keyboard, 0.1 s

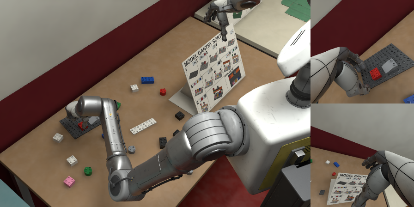R 277 805 1130, 0 100 0, -37 0 93, 104, tips 9 -10 133, 25 112 135, 7 113 135, -11 113 131. L -240 1225 998, 0 100 0, 69 0 -72, 45, tips 13 -20 134, 26 -81 136, 6 -81 135, -11 -44 70. Base. Camera 1306, 5 74 67, 100 -7 0

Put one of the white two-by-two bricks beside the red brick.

L> a2 r3 s22 x1
